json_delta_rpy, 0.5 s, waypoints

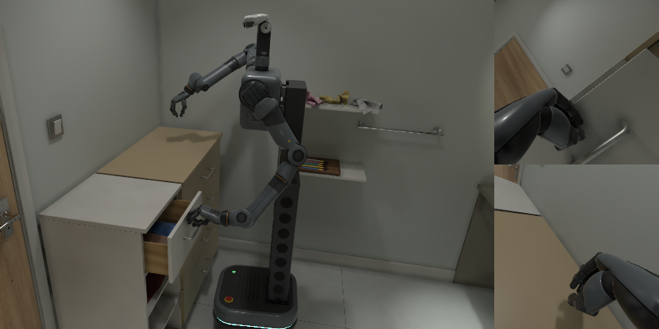R 522 -350 1133, 0 1 -100, 94 33 1, 8, tips 17 35 123, 25 59 124, 6 59 124, -14 59 120. L 277 397 886, 72 -7 -69, -69 5 -73, 5, tips 17 -36 123, 24 -58 124, 6 -58 125, -13 -40 67. Base. Camera -30 1776 1735, 6 -92 -38, -99 -9 5

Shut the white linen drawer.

{"right": {"position": {"x": 0.5, "y": 0.4, "z": -0.5}, "rotation": {"roll": 0.0, "pitch": 0.1, "yaw": 0.5}, "thumb": {"thumb_x": 0.1, "thumb_y": -0.2, "thumb_z": 0.0}, "index": {"index_x": -0.5, "index_y": 0.1, "index_z": 0.0}, "middle": {"middle_x": 0.0, "middle_y": 0.1, "middle_z": 0.0}, "ring": {"ring_x": -0.4, "ring_y": 0.0, "ring_z": 0.0}}, "left": {"position": {"x": 40.3, "y": -1.4, "z": 0.0}, "rotation": {"roll": 0.3, "pitch": -0.8, "yaw": -0.2}, "grip": 0.10, "thumb": {"thumb_x": -0.1, "thumb_y": 0.4, "thumb_z": 0.7}, "index": {"index_x": -0.1, "index_y": -0.1, "index_z": 0.0}, "middle": {"middle_x": 0.0, "middle_y": -7.0, "middle_z": 2.0}, "ring": {"ring_x": -0.1, "ring_y": 0.3, "ring_z": 0.1}}, "base": {"forward": 0.1, "left": 0.1, "turn_left": 0.0}}
